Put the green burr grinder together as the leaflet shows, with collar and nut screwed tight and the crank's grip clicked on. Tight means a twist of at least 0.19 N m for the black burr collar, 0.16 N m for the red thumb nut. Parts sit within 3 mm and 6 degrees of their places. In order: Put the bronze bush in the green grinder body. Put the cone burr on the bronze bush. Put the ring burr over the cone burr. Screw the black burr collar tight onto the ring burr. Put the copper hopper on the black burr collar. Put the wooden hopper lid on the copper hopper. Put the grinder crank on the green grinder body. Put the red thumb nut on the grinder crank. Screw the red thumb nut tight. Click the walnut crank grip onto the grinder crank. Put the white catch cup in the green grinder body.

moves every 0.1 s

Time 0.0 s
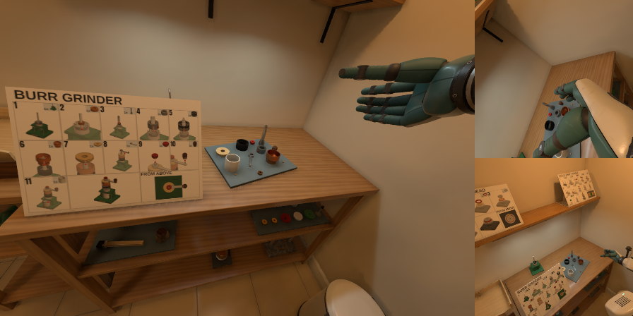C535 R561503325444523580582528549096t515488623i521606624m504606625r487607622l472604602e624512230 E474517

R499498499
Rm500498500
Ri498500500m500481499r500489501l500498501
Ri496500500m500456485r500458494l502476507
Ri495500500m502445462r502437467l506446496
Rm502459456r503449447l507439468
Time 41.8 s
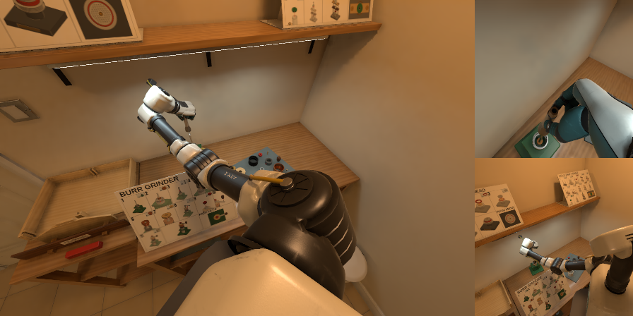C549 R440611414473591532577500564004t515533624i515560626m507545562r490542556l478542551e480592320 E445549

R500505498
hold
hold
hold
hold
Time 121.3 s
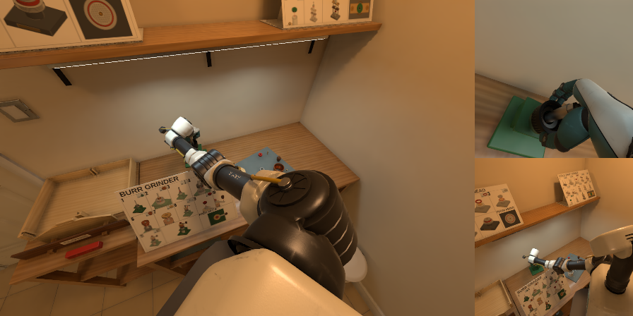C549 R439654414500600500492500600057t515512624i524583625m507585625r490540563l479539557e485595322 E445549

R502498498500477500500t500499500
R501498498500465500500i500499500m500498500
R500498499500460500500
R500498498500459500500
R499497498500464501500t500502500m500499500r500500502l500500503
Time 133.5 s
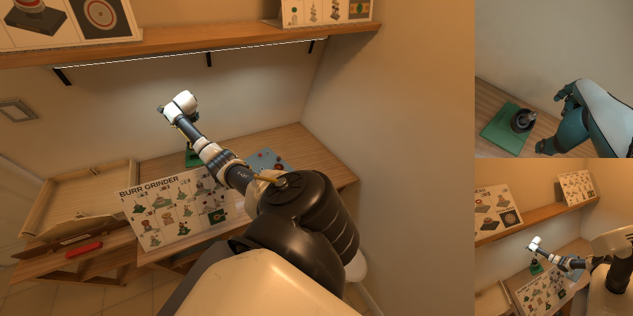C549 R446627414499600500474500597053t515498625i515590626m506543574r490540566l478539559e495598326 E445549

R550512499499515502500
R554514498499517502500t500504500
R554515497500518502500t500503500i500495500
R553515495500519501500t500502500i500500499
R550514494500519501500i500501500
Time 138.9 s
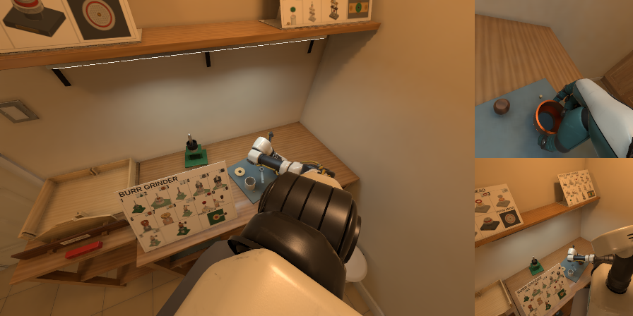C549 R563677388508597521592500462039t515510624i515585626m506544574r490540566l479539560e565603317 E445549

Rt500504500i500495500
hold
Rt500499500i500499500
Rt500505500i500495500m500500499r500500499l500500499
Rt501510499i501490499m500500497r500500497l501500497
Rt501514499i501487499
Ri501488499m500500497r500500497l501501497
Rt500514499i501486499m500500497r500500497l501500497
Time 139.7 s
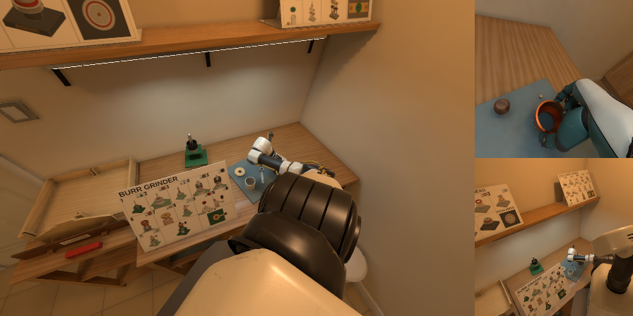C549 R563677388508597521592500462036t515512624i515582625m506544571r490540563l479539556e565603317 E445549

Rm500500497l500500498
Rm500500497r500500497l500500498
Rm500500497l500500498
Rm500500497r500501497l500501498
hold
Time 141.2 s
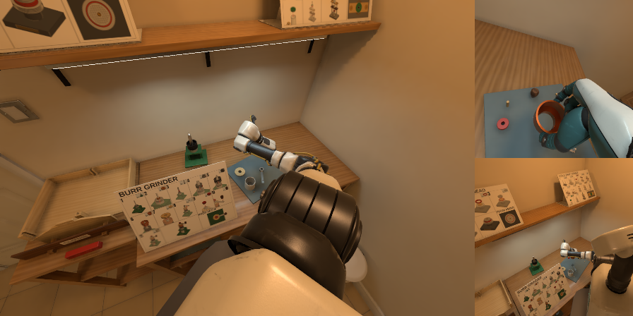C549 R542655400501598522600500494036t515512624i515582626m506545563r490543556l478542550e561600323 E445549

R453482521501480500500
R452481520501480500500
R451481519501481500500
R450481517501481500500
R450481515501482500500
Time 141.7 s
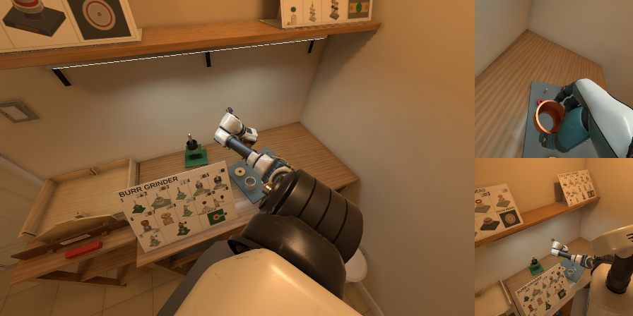C549 R519647409494598521597500525036t515512624i515582626m506545563r490543556l478542550e540608324 E445549

R449481514501482500500
R449481512500483500500
R449480510500483500500
R449479508501484501500
R449479506501485501500
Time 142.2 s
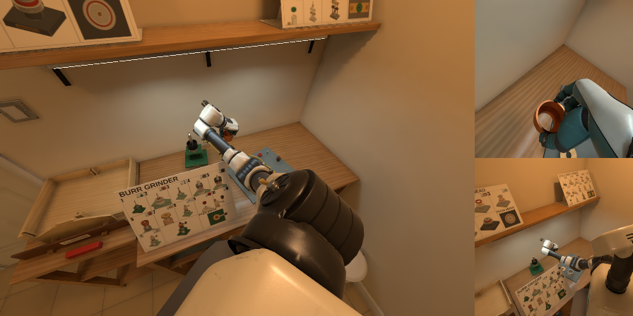C549 R492638416488598518584500554036t515512624i515582626m506545563r490543556l478542550e518608325 E445549

R448479504501485500500
R449480502501486500500
R448479500500487500500
R449479498500487500500
R448478496501488501500
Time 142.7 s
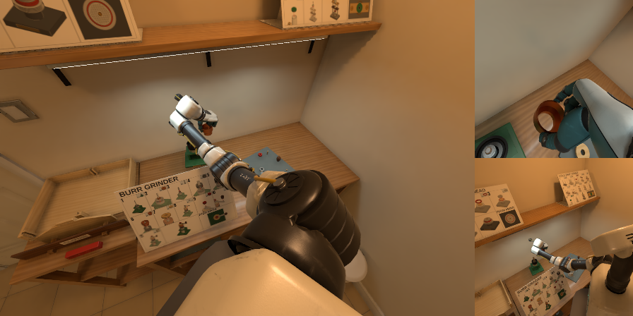C549 R465628417484598515568500573036t515512624i515582626m506545563r490543556l478542550e498601325 E445549

R449479495501489501500
R451480493500490501500
R456484492500491500500
R467493493501493500500
R482505496
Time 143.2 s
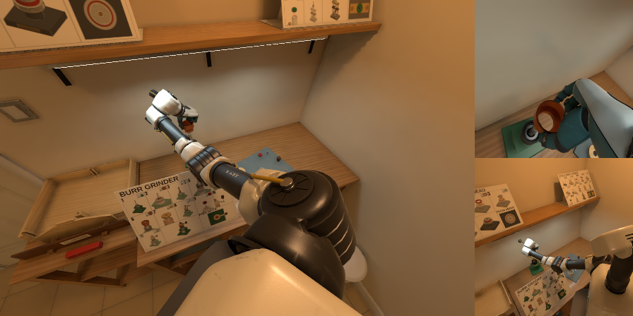C549 R440621414482598512554500584036t515512624i515582626m506545563r490543556l478542550e482592323 E445549

R494510498
hold
hold
hold
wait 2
R501498498
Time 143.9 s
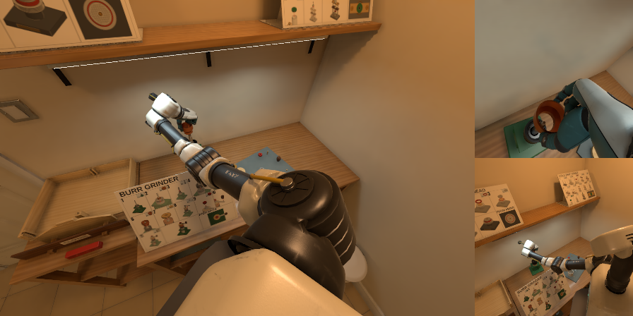C549 R439624414481597513555500584036t515512624i515582626m506545563r490543556l478542550e481592322 E445549

R501498497
hold
hold
R501498498
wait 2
R501502499
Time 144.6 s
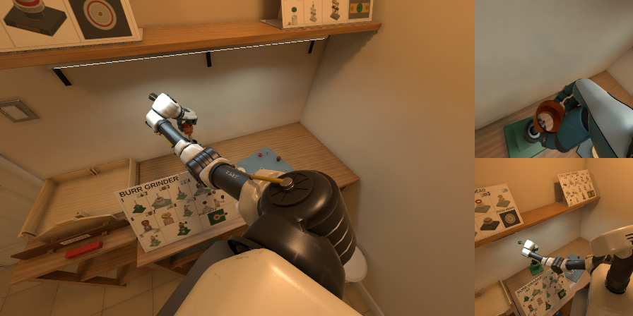C549 R440624414481597513554500584036t515512624i515582626m506545563r490543556l478542550e482592322 E445549

R500507500
R500516499
R500523499
R501529498
R501529498
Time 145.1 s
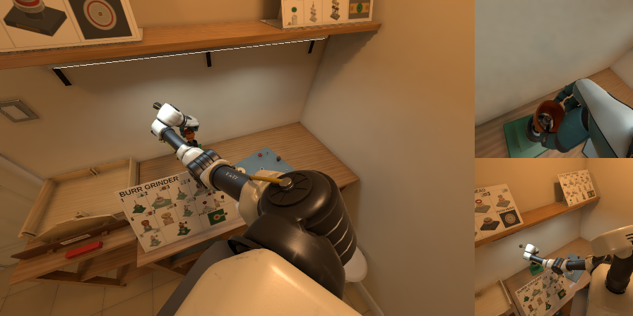C549 R440636414481597512555500584036t515512624i515582626m506545563r490543556l478542550e482593321 E445549

R500523498
R500516498501500500500
R500507498
hold
hold
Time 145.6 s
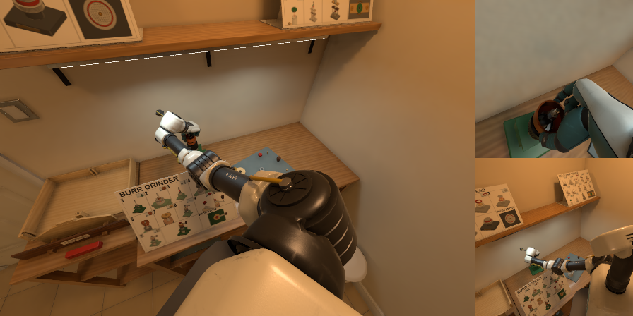C549 R440643414481597513555499584036t515512624i515582626m506545563r490543556l478542550e482594320 E445549

R501498499
R501498499
hold
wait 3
R501499499
R501500499
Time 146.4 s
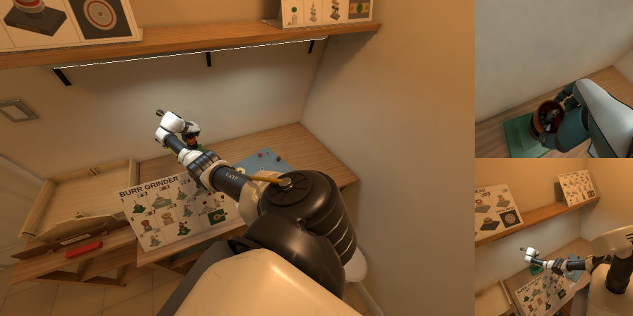C549 R440643415481597513554499584036t515512624i515582626m506545563r490543556l478542550e482594320 E445549

R501502498
R500502498
R500503498
R500502498
R501502498
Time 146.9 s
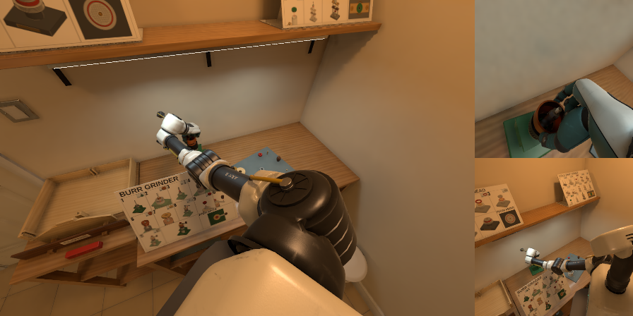C549 R440645415481597513554499584036t515512624i515582626m506545563r490543556l478542550e481593320 E445549

R501502498
R501501498
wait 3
Rt501510499i501490499
Rt500503500i500496500
R501498499t500499500i500501500
Rt500497500i500503500
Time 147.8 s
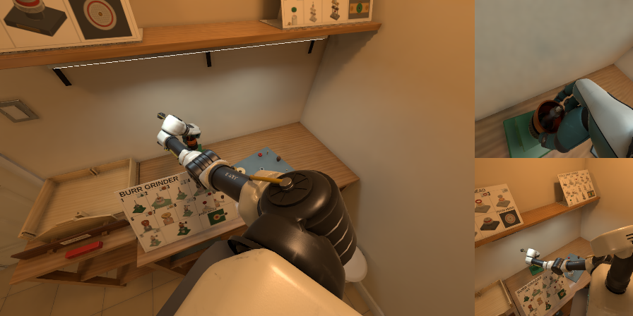C549 R440647415481597513554499584037t515511624i515583626m506545563r490543556l478542550e481593321 E445549

Rt500495500i500505500
Rt500490500i500510500m500499505r500498504l500499504
Rt500492500i500507500m500498507r500499503l500499503
Rt500496500i500503500m500498508r500498507l501498506
R500496498m500500506r500499504l501499502
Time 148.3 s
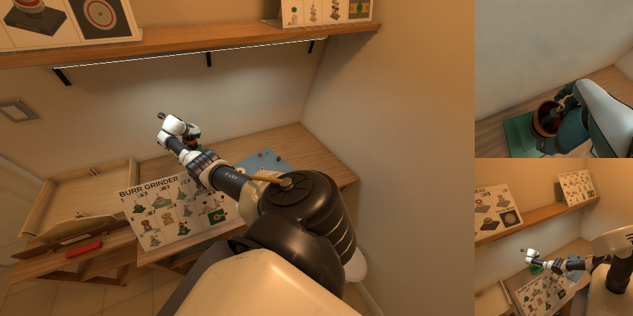C549 R440647415481597513555499584050t515502624i515592626m506543568r490542559l478541553e481593321 E445549

R500488498m500501504r500500504l500500502
R500478498m500501503r500500502l500500502
R501465498r500500502
R501456498r500500502
R502450498r500500502l501500502
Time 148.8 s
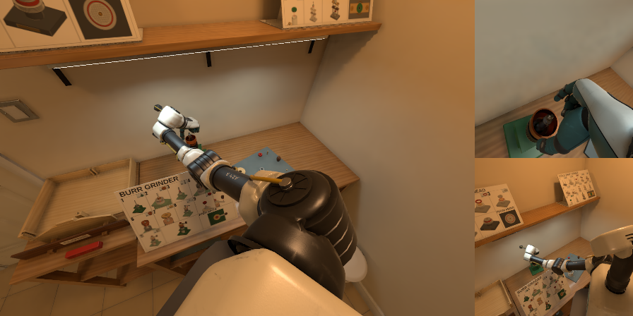C549 R440637415481597513555499584050t515502624i515591626m506543574r490541564l478540558e482594321 E445549

R505449497t500501500i500501500r500499502
R516452495t500506500i500497500m500500499r500499500
R528462492500499501500t500501500i500499500m499500500r500499500
R542481489t500505500i500496500m500500499
R551498487501498501500t500498500i500501500m500500501
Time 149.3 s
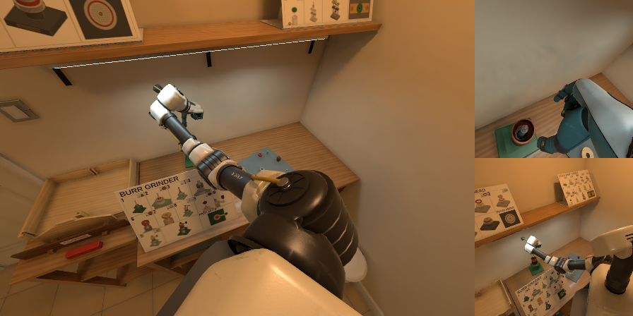C549 R448615413480597514554499584047t515505624i515590626m506543574r490540566l479540559e491598323 E445549

R554511486501498502500i500501500
R554516486501498502500
R551519485501498502500
R550521484501498502500
R547524483501498502500
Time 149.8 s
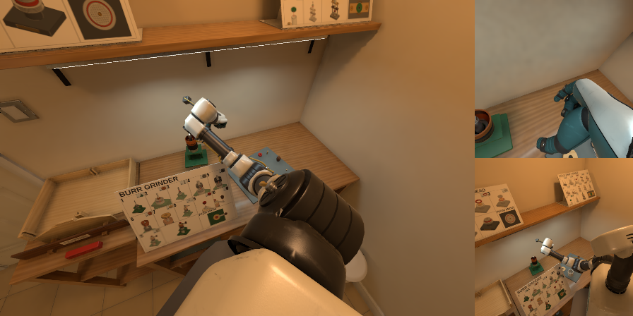C549 R477623405476596515551499586048t515504624i515590626m506543575r490540566l479540559e526611322 E445549

R545527483501497502500
R541530482501497503500
R538532482501497503500
R534537481501497503500
R530541481501496504500
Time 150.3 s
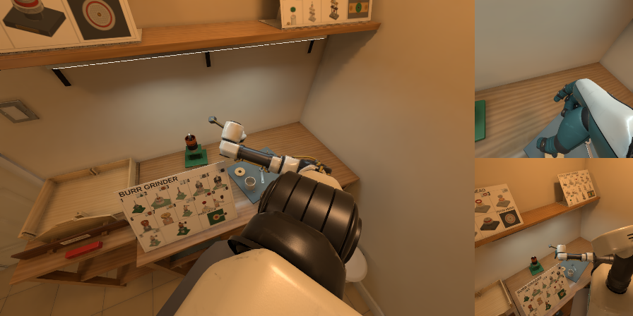C549 R497640397471594517547499588048t515504624i515590626m506543575r490540566l479540559e566600320 E445549

R526545480501496504500
R521546481501496504500
R516547481501496504500
R512547482502496504500
R508541487
